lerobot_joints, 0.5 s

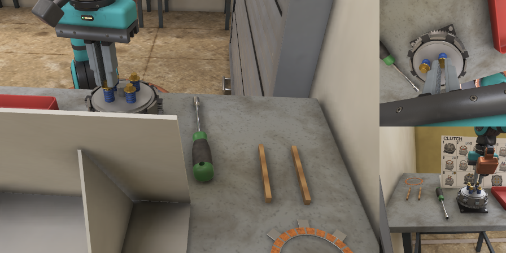R joints -17 -5 109 0 75 -148, 576 163 118, 0 1 -100, -24 -97 -1, 9. Camera 1064 285 391, -79 2 -61, 3 100 0
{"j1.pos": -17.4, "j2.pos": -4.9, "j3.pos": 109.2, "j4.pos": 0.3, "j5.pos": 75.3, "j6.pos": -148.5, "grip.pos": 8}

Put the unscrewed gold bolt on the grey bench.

{"j1.pos": -17.4, "j2.pos": -4.9, "j3.pos": 108.9, "j4.pos": 0.3, "j5.pos": 75.7, "j6.pos": -169.6, "grip.pos": 0}
